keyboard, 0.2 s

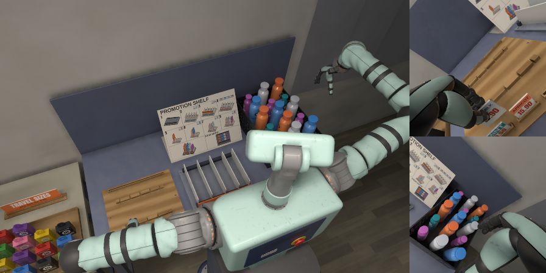R 475 845 913, 2 97 -25, -28 24 93, 81, tips 13 -10 103, 18 89 104, 3 90 105. L -297 1253 474, 0 100 8, 37 7 -93, 0, tips 13 -32 105, 20 -43 106, 6 -44 105. Base. Camera 1348, -1 79 62, 100 1 0

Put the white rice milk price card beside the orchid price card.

L> d44 r1 w18 l1
